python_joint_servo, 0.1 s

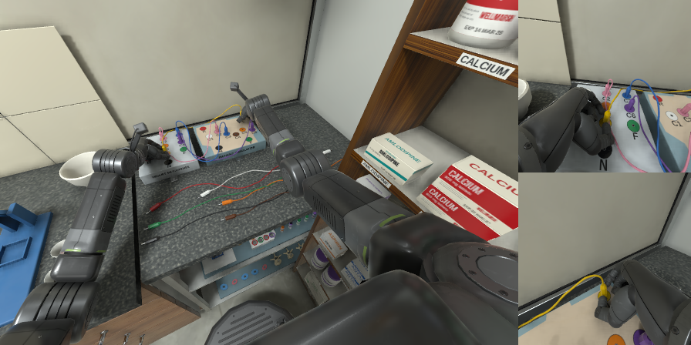R joints 63 4 -6 32 -4 -42 63, 790 -237 50, 47 39 -79, 68 -73 4, 10, tips 18 29 106, 18 64 108, 7 43 72, -10 40 64, -22 39 57. L joints 44 12 -28 75 21 -53 63, 677 83 53, 31 -61 -73, -92 -39 -6, 9, tips 17 -30 107, 17 -65 108, 6 -44 72, -10 -41 64, -21 -39 56. Torso joints 341. Base. Camera 73 -29 531, 61 -25 -75, -37 -93 1
right.servo_j([1.099, 0.066, -0.098, 0.566, -0.063, -0.737, 1.106])
right.gripper.move(0.010)
right.move_thumb(0.018, 0.029, 0.106)
right.move_index(0.018, 0.064, 0.108)
right.move_middle(0.007, 0.043, 0.072)
right.move_ring(-0.010, 0.040, 0.064)
right.move_little(-0.022, 0.039, 0.057)
left.servo_j([0.760, 0.211, -0.488, 1.315, 0.370, -0.925, 1.094])
left.gripper.move(0.009)
left.move_thumb(0.017, -0.030, 0.107)
left.move_index(0.017, -0.065, 0.108)
left.move_middle(0.006, -0.044, 0.072)
left.move_ring(-0.010, -0.041, 0.064)
left.move_little(-0.021, -0.039, 0.056)
torso.move(0.341)
base.move(0.000, 0.000, 0.000)

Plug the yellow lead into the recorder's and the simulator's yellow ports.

right.servo_j([1.078, 0.073, -0.056, 0.639, 0.010, -0.758, 1.083])
right.move_index(0.018, 0.065, 0.108)
right.move_middle(0.007, 0.044, 0.074)
right.move_ring(-0.010, 0.040, 0.065)
right.move_little(-0.022, 0.039, 0.059)
left.servo_j([0.809, 0.204, -0.488, 1.300, 0.419, -0.993, 1.107])
left.move_thumb(0.017, -0.029, 0.106)
left.move_index(0.017, -0.064, 0.108)
left.move_middle(0.006, -0.044, 0.074)
left.move_ring(-0.010, -0.041, 0.065)
left.move_little(-0.021, -0.039, 0.059)
